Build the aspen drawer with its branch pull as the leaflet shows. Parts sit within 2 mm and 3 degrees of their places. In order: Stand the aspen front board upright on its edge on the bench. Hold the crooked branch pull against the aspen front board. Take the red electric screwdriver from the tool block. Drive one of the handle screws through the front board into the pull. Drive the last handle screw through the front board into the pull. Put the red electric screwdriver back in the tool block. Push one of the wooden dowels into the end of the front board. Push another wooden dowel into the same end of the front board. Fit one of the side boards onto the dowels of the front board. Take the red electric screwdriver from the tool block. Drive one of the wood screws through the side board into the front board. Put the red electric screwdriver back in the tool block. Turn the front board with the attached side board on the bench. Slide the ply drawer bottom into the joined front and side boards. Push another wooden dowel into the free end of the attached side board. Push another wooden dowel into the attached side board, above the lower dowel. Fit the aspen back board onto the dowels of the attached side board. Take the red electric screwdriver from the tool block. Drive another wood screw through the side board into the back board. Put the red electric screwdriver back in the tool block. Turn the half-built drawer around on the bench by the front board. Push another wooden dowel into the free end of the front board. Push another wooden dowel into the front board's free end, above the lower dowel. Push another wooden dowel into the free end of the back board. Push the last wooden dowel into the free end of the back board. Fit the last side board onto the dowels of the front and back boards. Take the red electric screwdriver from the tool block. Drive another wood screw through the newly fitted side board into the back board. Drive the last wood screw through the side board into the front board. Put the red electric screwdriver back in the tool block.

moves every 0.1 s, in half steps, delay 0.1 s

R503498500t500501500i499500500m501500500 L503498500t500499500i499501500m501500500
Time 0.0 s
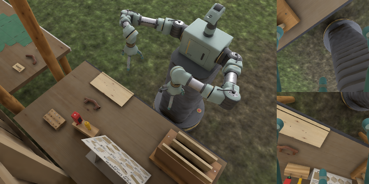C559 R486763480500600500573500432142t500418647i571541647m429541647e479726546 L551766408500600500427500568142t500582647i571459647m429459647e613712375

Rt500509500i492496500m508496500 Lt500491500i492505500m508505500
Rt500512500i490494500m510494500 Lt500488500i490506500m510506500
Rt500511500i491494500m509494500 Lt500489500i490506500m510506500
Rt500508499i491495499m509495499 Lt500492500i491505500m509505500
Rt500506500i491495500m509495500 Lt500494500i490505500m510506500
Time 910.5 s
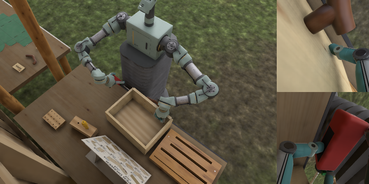C559 R455824472539583540564444553079t500495636i562541648m456546650e397766507 L540826397500600501569500573010t500520646i505491640m496491640e608749408

R520494489
hold
hold
hold
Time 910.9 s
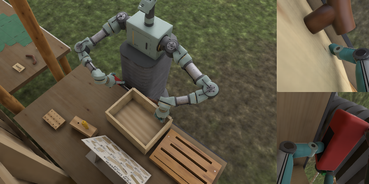C559 R455824472539583540564444553079t500495636i562541648m456546650e397766507 L540826397500600501569500573010t500520646i505491640m496491640e608749408

R518494488
hold
hold
hold
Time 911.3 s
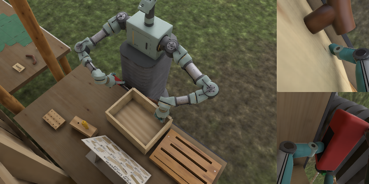C559 R455824472539583540564444553079t500495636i562541648m456546650e397766506 L540826397500600501569500573010t500520646i505491640m496491640e608749408

R518494490
R520494489
hold
hold
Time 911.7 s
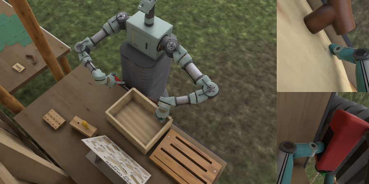C559 R456824472538583540564444553079t500495636i562541648m456546650e397766506 L540826397500600501569500573010t500520646i505491640m496491640e608749408

hold
R520494489
hold
hold
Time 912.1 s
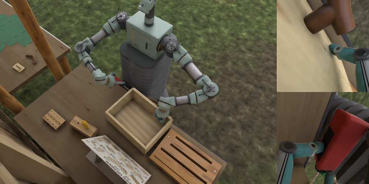C559 R456824472538583540564445554079t500495636i562541648m456546650e397766506 L540826397500600501569500573010t500520646i505491640m496491640e608749408

R520494489
hold
hold
R520494489
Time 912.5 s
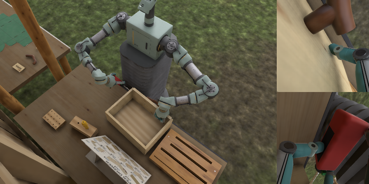C559 R456824471538583540564445554079t500495636i562541648m456546650e397766506 L540826397500600501569500573010t500520646i505491640m496491640e608749408

hold
hold
R518494488
hold
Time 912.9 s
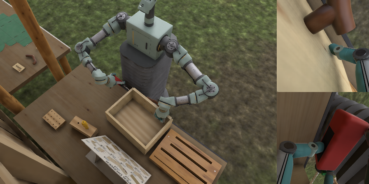C559 R456824471538583540564445554079t500495636i562541648m456546650e397766506 L540826397500600501569500573010t500520646i505491640m496491640e608749408

hold
R520494489
hold
hold
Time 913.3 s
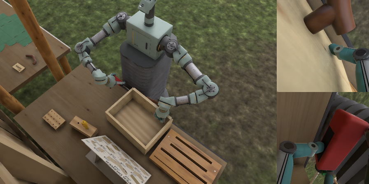C559 R456824471538583540564445554079t500495636i562541648m456546650e398766505 L540826397500600501569500573010t500520646i505491640m496491640e608749408

R520494489
hold
R520494489
hold
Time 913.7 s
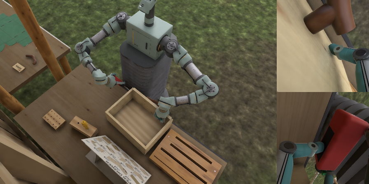C559 R456824471538583540564445554079t500495636i562541648m456546650e398766505 L540826397500600501569500573010t500520646i505491640m496491640e608749408

R520494489
hold
R520494489
hold
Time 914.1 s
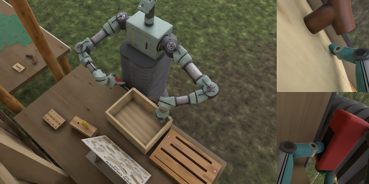C559 R457824471538583540564445554079t500495636i562541648m456546650e398766505 L540826397500600501569500573010t500520646i505491640m496491640e608749408

R520494489
hold
R520494489
hold
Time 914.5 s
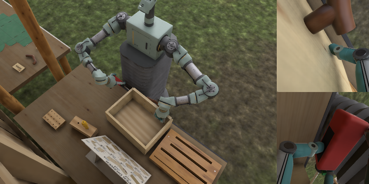C559 R457824471538583540564445554079t500495636i562541648m456546650e398766505 L540826397500600501569500573010t500520646i505491640m496491640e608749408

R520494489
hold
R520494489
hold
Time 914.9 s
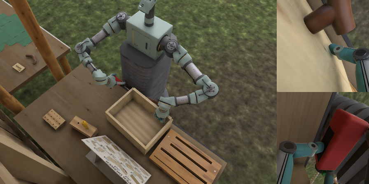C559 R457824470538583540564445554079t500495636i562541648m456546650e398767505 L540826397500600501569500573010t500520646i505491640m496491640e608749408

R520494489
hold
hold
hold
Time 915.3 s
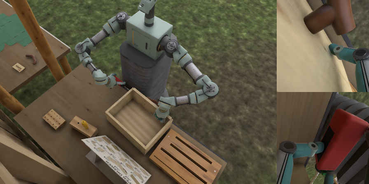C559 R457824470538583540564445554079t500495636i562541648m456546650e398767505 L540826397500600501569500573010t500520646i505491640m496491640e608749408

hold
hold
R520494489
hold
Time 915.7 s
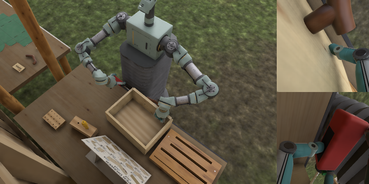C559 R457824470538583540564445554079t500495636i562541648m456546650e398767505 L540826397500600501569500573010t500520646i505491640m496491640e608749408

hold
hold
R520494489
hold
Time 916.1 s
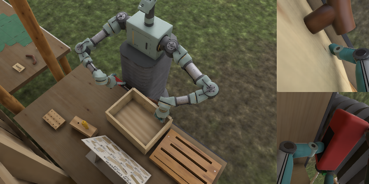C559 R457824470538583540564445554079t500495636i561541648m456546650e398767504 L540826397500600501569500573010t500520646i505491640m496491640e608749408

hold
hold
R520494489
hold
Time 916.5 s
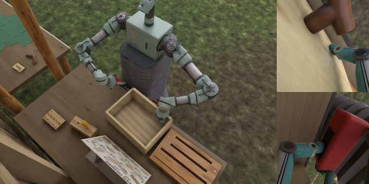C559 R457824470538583540564445554079t500495636i562541648m456546650e398767504 L540826397500600501569500573010t500520646i505491640m496491640e608749408

hold
R522494489
hold
R521494491
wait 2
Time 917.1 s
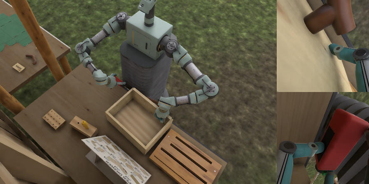C559 R457824470538584540564445554079t500496636i562541648m457546650e398767504 L540826397500600501569500573010t500520646i505491640m496491640e608749408

R520492489
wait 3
R522494489
hold
R521494491
hold
